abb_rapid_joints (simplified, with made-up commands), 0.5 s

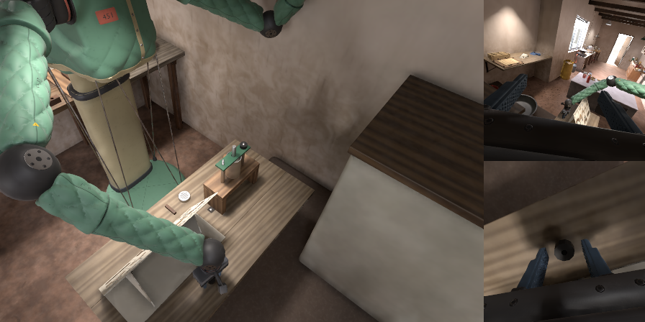R joints 79 35 -125 73 -87 48 50, 839 -322 17, -1 0 -100, -19 -98 0, 52. L joints 46 44 10 108 -70 79 -20, 702 409 856, 41 -91 -7, -91 -42 0, 110. Torso joints 880. Camera 1096 -593 1084, -35 54 -76, 79 60 6
T_ROB_R: MoveAbsJ [79.1,35.4,-124.6,73.0,-86.7,48.0,49.9], v10, fine, tool0;
T_ROB_R: g_MoveTo 51.9;
T_ROB_L: MoveAbsJ [46.5,43.9,9.6,108.4,-70.2,78.5,-19.9], v10, fine, tool0;
T_ROB_L: g_MoveTo 110.0;
Set_torso [880.1];

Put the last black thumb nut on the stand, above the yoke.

T_ROB_R: MoveAbsJ [79.1,35.6,-124.5,73.2,-86.9,47.7,49.5], v10, fine, tool0;
T_ROB_R: g_MoveTo 0.3;
